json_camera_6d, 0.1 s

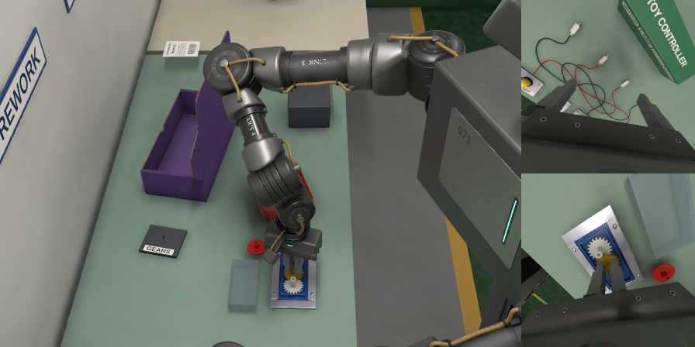R 70 203 1503, 4 71 71, -94 -20 26, 10. L -113 439 1124, 4 71 70, -52 -59 62, 110. Camera 1240, -4 -71 -70
{"right": {"position": [0.070, 0.203, 1.503], "rotation": [-0.326, 0.679, -0.658, -0.945, -0.204, 0.257], "gripper": 0.010}, "left": {"position": [-0.113, 0.439, 1.124], "rotation": [-0.856, 0.391, -0.339, -0.516, -0.588, 0.623], "gripper": 0.110}}

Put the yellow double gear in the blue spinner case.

{"right": {"position": [0.070, 0.203, 1.504], "rotation": [-0.323, 0.680, -0.658, -0.946, -0.201, 0.255], "gripper": 0.000}, "left": {"position": [-0.113, 0.439, 1.124], "rotation": [-0.856, 0.392, -0.339, -0.516, -0.588, 0.623], "gripper": 0.110}}
